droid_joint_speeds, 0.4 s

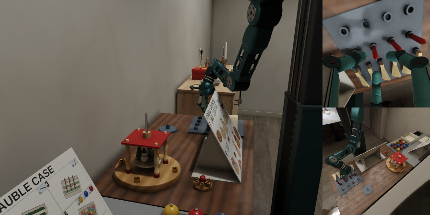R joints 71 23 82 33 -110 83, 254 -386 120, -11 -10 -99, -80 -58 15, 43, tips 0 -30 152, 26 15 152, -26 15 152. Torso joints 753. Base. Camera 341 1203 612, 11 -95 -29, -99 -11 -1

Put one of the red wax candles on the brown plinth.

[0.06, -0.03, -0.03, 0.00, 0.02, -0.11, 0.71, 0.000, 0.000, 0.000, 0.000, 0.000, 0.000, 0.000, 0.000, 0.000, 0.000, 0.000, 0.000, 0.000]
